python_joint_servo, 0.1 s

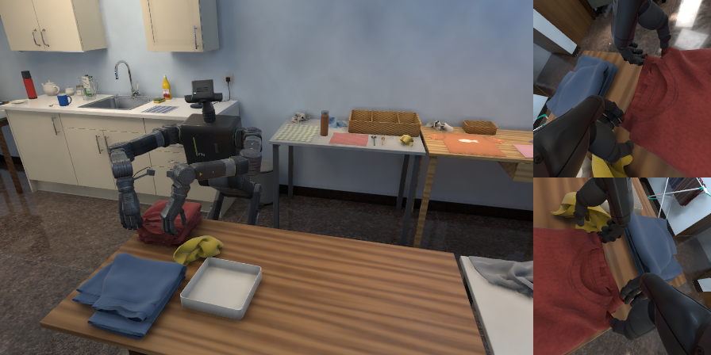R joints 99 19 -80 59 83 -78 3, 645 -96 98, -23 -18 -96, 77 57 -29, 35, tips 15 22 125, 21 72 126, 4 72 125, -13 72 122, -28 74 109. L joints 100 18 -83 60 85 -77 6, 643 84 98, -24 17 -96, -78 56 29, 35, tips 15 -22 124, 21 -72 125, 4 -72 125, -12 -72 122, -28 -75 110. Torso joints 183. Base. Camera 1687 714 843, -88 -23 -42, -24 97 -2
right.servo_j([1.727, 0.331, -1.396, 1.037, 1.454, -1.364, 0.055])
right.gripper.move(0.035)
right.move_thumb(0.015, 0.022, 0.125)
right.move_index(0.021, 0.072, 0.126)
right.move_middle(0.004, 0.072, 0.125)
right.move_ring(-0.013, 0.072, 0.122)
right.move_little(-0.028, 0.074, 0.109)
left.servo_j([1.749, 0.315, -1.442, 1.040, 1.481, -1.338, 0.101])
left.gripper.move(0.035)
left.move_thumb(0.015, -0.022, 0.124)
left.move_index(0.021, -0.072, 0.125)
left.move_middle(0.004, -0.072, 0.125)
left.move_ring(-0.012, -0.072, 0.122)
left.move_little(-0.028, -0.075, 0.110)
torso.move(0.183)
base.move(0.000, 0.000, 0.000)

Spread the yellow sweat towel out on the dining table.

right.servo_j([1.733, 0.396, -1.366, 1.098, 1.429, -1.306, 0.103])
right.gripper.move(0.041)
right.move_thumb(0.015, 0.018, 0.125)
right.move_index(0.021, 0.076, 0.126)
right.move_middle(0.004, 0.076, 0.125)
right.move_ring(-0.013, 0.076, 0.122)
right.move_little(-0.028, 0.078, 0.109)
left.servo_j([1.758, 0.385, -1.418, 1.114, 1.446, -1.278, 0.160])
left.gripper.move(0.041)
left.move_thumb(0.015, -0.018, 0.124)
left.move_index(0.021, -0.076, 0.125)
left.move_middle(0.004, -0.075, 0.125)
left.move_ring(-0.012, -0.076, 0.122)
left.move_little(-0.028, -0.078, 0.110)
